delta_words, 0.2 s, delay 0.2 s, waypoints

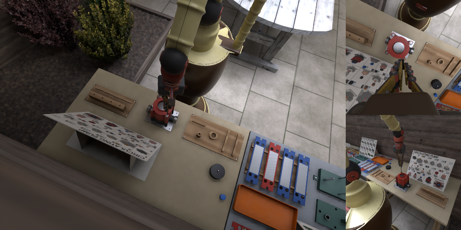R 43 734 383, 0 100 -2, 100 0 5, 4. Base. Camera 1756, 8 91 42, 100 -8 0

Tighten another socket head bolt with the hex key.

R up 4 ccw 2 close 4 B500500500
